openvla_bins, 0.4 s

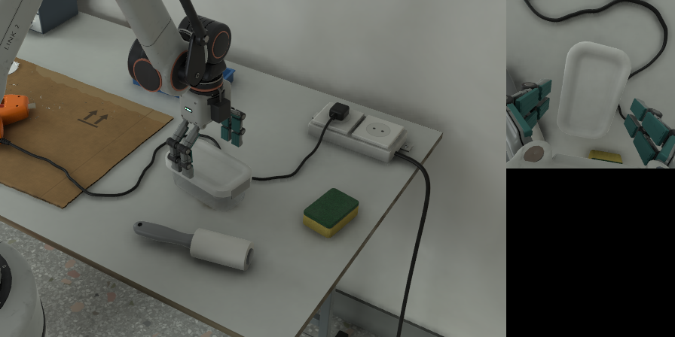R -86 -22 1471, -1 79 62, 66 -46 59, 120. Camera 985, 1 -78 -62

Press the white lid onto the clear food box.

129 84 93 128 128 128 255
